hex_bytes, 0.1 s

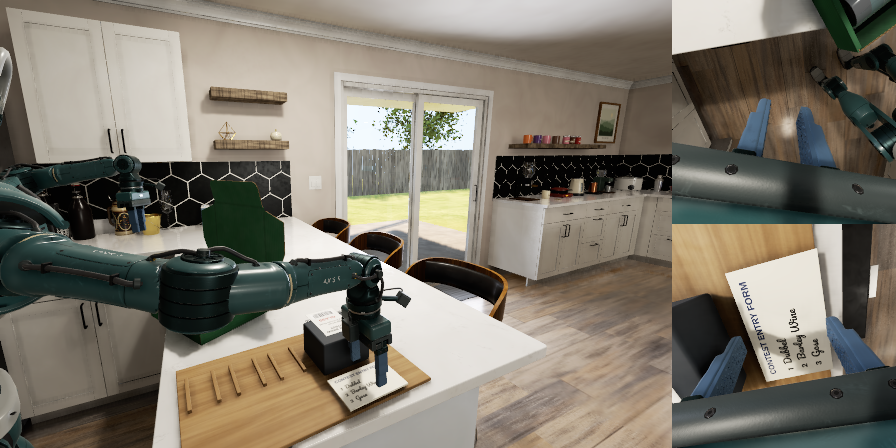R 59 412 565, 6 100 2, 48 -1 -88, 82. L -660 213 1015, 7 100 -5, 6 -6 -100, 28. Base. Camera 466, 0 20 98, 100 1 0

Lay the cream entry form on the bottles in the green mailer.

8008008008008008001B6800800800800800800BEC800800800
